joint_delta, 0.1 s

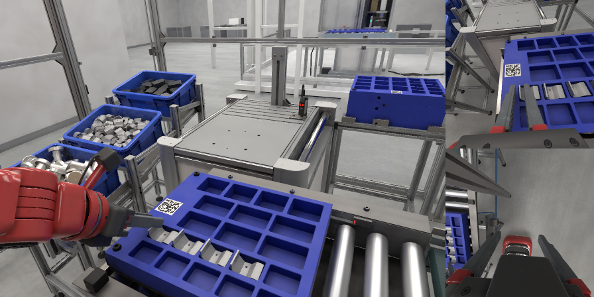R joints -18 32 0 1 0 -33 18, 703 20 239, 0 0 -100, 0 -100 0, 80. L joints 20 -3 -28 26 -98 -22 -113, 404 372 46, 0 74 -67, 100 0 0, 17. Torso joints 777. Camera 718 93 384, -43 78 -45, 89 46 -5

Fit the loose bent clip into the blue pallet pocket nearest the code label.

R500502500497500502500500 L446518482523474484412500
